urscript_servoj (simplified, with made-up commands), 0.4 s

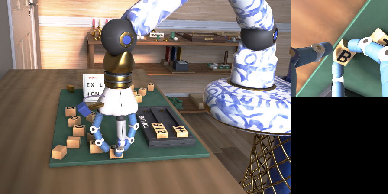R joints -42 52 -19 76 18 54 104, 548 287 38, 0 0 -100, 8 -100 0, 28, tips 0 -20 144, 21 10 145, -20 9 145. Torso joints 469. Base. Camera 624 927 377, -20 -93 -32, -98 20 5
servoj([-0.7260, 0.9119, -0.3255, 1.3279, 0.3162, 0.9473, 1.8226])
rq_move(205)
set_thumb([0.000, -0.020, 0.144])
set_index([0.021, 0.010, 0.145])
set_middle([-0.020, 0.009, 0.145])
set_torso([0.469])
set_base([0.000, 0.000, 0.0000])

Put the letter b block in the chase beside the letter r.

servoj([-0.7293, 0.8888, -0.3314, 1.3236, 0.3099, 0.9742, 1.8269])
rq_move(235)
set_thumb([0.000, -0.018, 0.143])
set_index([0.012, 0.007, 0.142])
set_middle([-0.011, 0.007, 0.142])
set_base([0.000, 0.000, 0.0002])
